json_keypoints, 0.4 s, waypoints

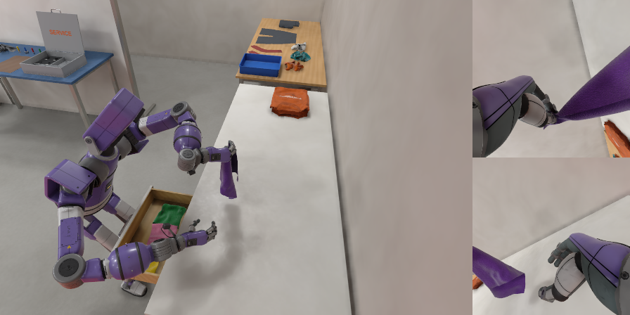R 572 -87 971, -2 94 -35, 100 3 0, 50, tips 15 14 124, 21 79 125, 4 80 125, -13 80 121. L 600 177 1186, 9 98 -17, -100 9 0, 0, tips 12 -44 124, 22 -49 125, 8 -55 128, -12 -47 122. Base. Camera 869 -733 1956, -19 73 -66, 96 27 2
{"right": {"points": [575.4, -199.5, 1012.6, 537.4, -87.9, 971.1, 607.6, -86.0, 971.1], "thumb": [15.1, 14.2, 124.3], "index": [21.3, 79.1, 125.3], "middle": [4.3, 79.7, 125.0], "ring": [-12.5, 79.6, 121.5]}, "left": {"points": [589.4, 59.8, 1207.1, 590.2, 178.3, 1186.2, 610.1, 176.5, 1186.2], "thumb": [11.9, -44.0, 124.2], "index": [21.9, -49.4, 125.4], "middle": [7.7, -55.2, 128.3], "ring": [-12.5, -47.1, 121.9]}, "base": [0.0, 0.0, 0.000]}

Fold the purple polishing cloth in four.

{"right": {"points": [575.4, -199.5, 1012.6, 537.5, -87.8, 971.1, 607.5, -86.0, 971.1], "thumb": [15.2, 14.9, 124.3], "index": [21.3, 78.8, 125.3], "ring": [-12.5, 79.3, 121.5]}, "left": {"points": [589.4, 59.7, 1207.1, 590.2, 178.3, 1186.2, 610.1, 176.5, 1186.3], "thumb": [19.6, -80.0, 103.8], "index": [18.2, -27.0, 113.6], "middle": [4.7, -38.8, 119.6], "ring": [-12.5, -47.3, 121.9]}, "base": [0.0, -0.2, 0.000]}
